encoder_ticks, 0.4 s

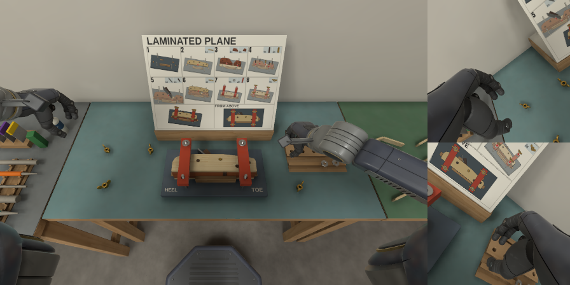R joints 75 70 -110 116 32 -59 57, 444 -243 104, 0 0 -100, 100 0 0, 30, tips 15 24 125, 24 68 125, 6 69 126, -10 41 66, -21 39 59. L joints 89 63 -68 113 63 -83 12, 430 378 243, 0 0 -100, -100 1 0, 43, tips 15 -18 125, 24 -75 126, 6 -76 125, -10 -40 66, -21 -39 59. Torso joints 679. Base. Head 0 57. Camera 102 0 666, 54 0 -84, 0 -100 0
2897,2842,801,3368,2417,1380,2699,30,15,24,125,24,68,125,6,69,126,-10,41,66,-21,39,59,3056,2769,1279,3335,2765,1104,2187,43,15,-18,125,24,-75,126,6,-76,125,-10,-40,66,-21,-39,59,679,0,0,2048,2049,2699

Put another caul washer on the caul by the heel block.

3034,2909,732,3286,2511,1581,2555,30,15,24,125,24,68,125,6,69,126,-10,41,66,-21,39,59,3055,2769,1278,3334,2764,1105,2187,43,15,-18,125,24,-75,125,6,-75,125,-10,-40,66,-21,-39,58,679,0,0,2048,2049,2699
